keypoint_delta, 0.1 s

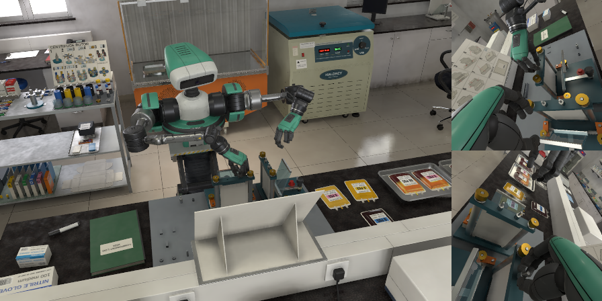R 15 959 1369, 0 100 0, 100 0 -6, 6, tips 15 36 125, 24 56 126, 6 57 126, -10 40 65, -21 39 59. L 217 873 1464, 1 100 0, 74 0 67, 34, tips 15 -22 124, 24 -72 125, 6 -71 125, -10 -40 66, -21 -39 59. Base. Camera 1187, -2 52 85, 100 4 0

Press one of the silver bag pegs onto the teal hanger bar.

R500500500506500499495500500t502517494i498493497m500493496r500500497l501500496 L500500500t500500500i500500500r500500499l500500499 B500500500
